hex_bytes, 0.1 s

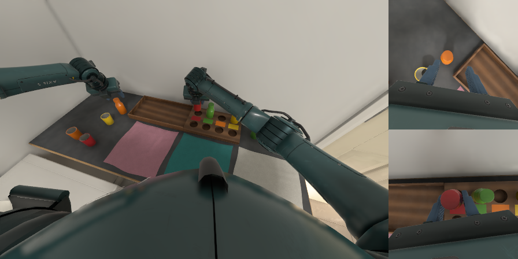R 17 420 512, 5 86 50, 99 0 -10, 38. L -387 395 520, -12 86 49, 97 -1 26, 58. Base. Head 6 52. Camera 530, 0 78 62, 100 0 0

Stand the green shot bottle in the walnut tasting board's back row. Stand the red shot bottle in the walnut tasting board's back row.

7DB7F584E800800800AF78187CB84A80080080078B800800800800800
